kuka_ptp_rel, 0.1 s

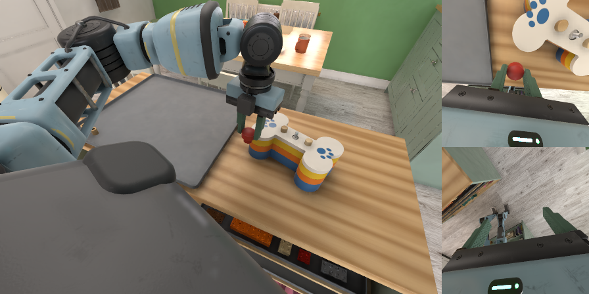R joints 17 132 13 119 129 -73 31, 384 -360 230, 1 0 -100, 0 -100 0, 110. L joints 120 56 -88 110 96 -96 67, 469 277 132, 0 0 -100, 21 -98 0, 34. Torso joints 430. Base. Head 46 46. Camera 158 58 461, 49 50 -72, 72 -70 0

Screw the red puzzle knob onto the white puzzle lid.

R: PTP_REL {A1 -0.32, A2 -0.01, A3 -0.04, A4 0.00, A5 -0.11, A6 0.18, A7 0.01}
L: PTP_REL {A1 0.18, A2 -3.89, A3 0.06, A4 -4.79, A5 -0.03, A6 -0.39, A7 -0.86}
L: GRIP(30.6)
SET_torso({t1 1.0})
